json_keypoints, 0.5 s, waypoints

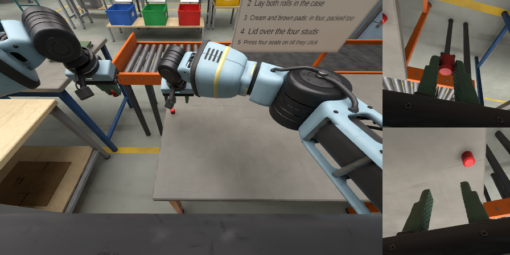R 632 46 97, 37 -2 -93, 2 100 -1, 40. L 574 267 187, 38 -1 -92, 1 100 0, 21. Base. Head 0 53. Camera 194 2 485, 60 0 -80, 0 -100 0
{"right": {"points": [587.0, 48.1, 208.5, 631.1, 15.8, 97.5, 632.4, 76.3, 96.9]}, "left": {"points": [528.1, 267.8, 298.1, 573.9, 287.4, 187.1, 573.5, 246.4, 187.2]}, "base": [0.0, 0.0, 0.000], "head": [0.002, 0.925]}

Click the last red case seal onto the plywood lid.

{"right": {"points": [587.4, 47.0, 208.5, 631.5, 14.8, 97.4, 632.9, 75.3, 96.9]}, "left": {"points": [528.6, 266.3, 298.3, 574.2, 275.6, 187.2, 574.0, 255.6, 187.3]}, "base": [-8.2, 35.5, -0.002]}
